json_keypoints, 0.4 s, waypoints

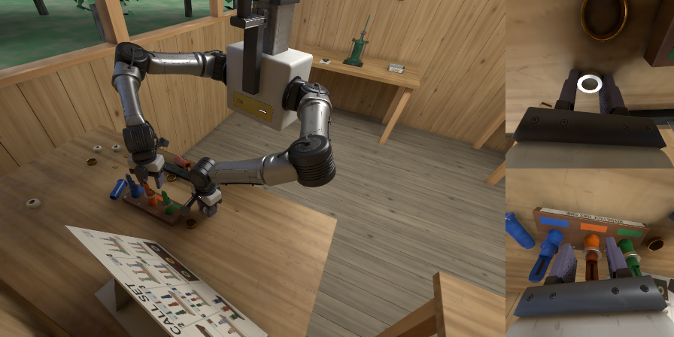R 570 -40 101, 1 0 -100, -52 86 -1, 45. L 485 129 14, 0 0 -100, -5 -100 0, 34. Base. Camera 827 548 692, -61 -43 -67, -62 78 6
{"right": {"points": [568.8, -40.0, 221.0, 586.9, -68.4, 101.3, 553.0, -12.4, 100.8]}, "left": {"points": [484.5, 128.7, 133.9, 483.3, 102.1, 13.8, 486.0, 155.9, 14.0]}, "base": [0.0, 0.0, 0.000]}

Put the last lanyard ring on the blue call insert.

{"right": {"points": [516.3, -77.9, 251.2, 538.1, -85.5, 131.4, 496.9, -70.2, 131.0]}, "left": {"points": [484.0, 128.6, 134.3, 483.0, 106.0, 14.3, 485.5, 151.9, 14.4]}, "base": [-0.2, 0.0, 0.000]}
